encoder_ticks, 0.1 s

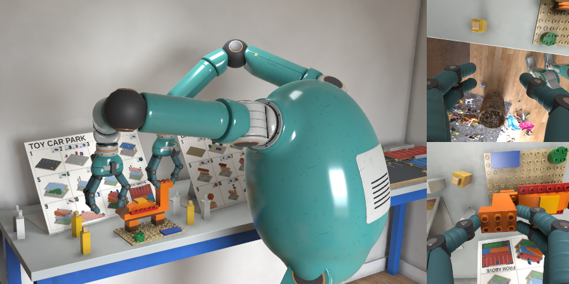R joints 132 16 -119 83 129 -51 -1, 443 88 149, 1 2 -100, 31 95 2, 41, tips 0 -29 145, 12 29 146, -12 29 146. L joints 86 95 -81 117 -86 72 -66, 406 370 160, 1 1 -100, -30 -95 -1, 57, tips 0 38 146, 12 -36 146, -12 -36 147. Torso joints 455. Base. Camera -663 1362 714, 57 -79 -25, -81 -59 3
3548,2232,693,2987,3518,1469,2040,41,0,-29,145,12,29,146,-12,29,146,3025,3128,1127,3376,1071,2869,1293,57,0,38,146,12,-36,146,-12,-36,147,455,0,0,2048

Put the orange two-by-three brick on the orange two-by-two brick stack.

3546,2226,680,2990,3521,1490,2040,27,0,-6,137,12,11,141,-12,12,141,3027,3128,1128,3374,1073,2870,1291,57,0,38,146,12,-37,146,-12,-37,147,454,0,0,2048
